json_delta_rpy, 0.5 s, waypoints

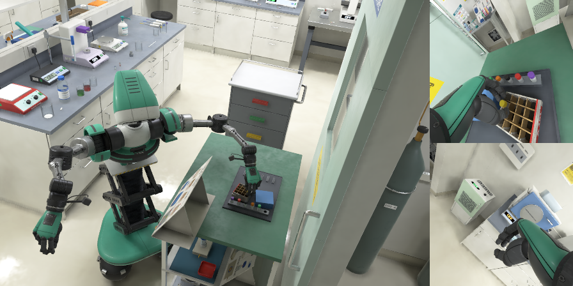R 664 -553 282, 4 -14 -99, 77 -63 12, 10, tips 15 33 124, 21 57 126, 4 59 126, -10 43 56, -22 41 51. L 583 422 60, 1 -1 -100, -96 28 -1, 22, tips 15 -28 124, 24 -66 126, 6 -66 125, -10 -40 61, -22 -40 56. Base. Camera 1619 -601 1386, -65 48 -58, 54 84 9

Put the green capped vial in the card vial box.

{"right": {"thumb": {"thumb_x": -0.1, "thumb_y": 0.1, "thumb_z": 0.0}, "index": {"index_x": 0.0, "index_y": -0.1, "index_z": 0.0}, "middle": {"middle_x": 0.8, "middle_y": 0.2, "middle_z": 0.0}, "ring": {"ring_x": -0.4, "ring_y": -0.5, "ring_z": -0.2}, "little": {"little_x": 0.4, "little_y": 0.0, "little_z": -0.1}}, "left": {"position": {"x": 5.3, "y": -0.2, "z": 23.2}, "grip": 0.24, "thumb": {"thumb_x": 0.3, "thumb_y": 0.3, "thumb_z": 0.0}, "index": {"index_x": 0.0, "index_y": -0.1, "index_z": 0.0}, "middle": {"middle_x": 1.0, "middle_y": 0.0, "middle_z": 0.0}, "ring": {"ring_x": -0.3, "ring_y": -0.4, "ring_z": 3.6}, "little": {"little_x": 0.0, "little_y": 0.0, "little_z": 2.0}}}
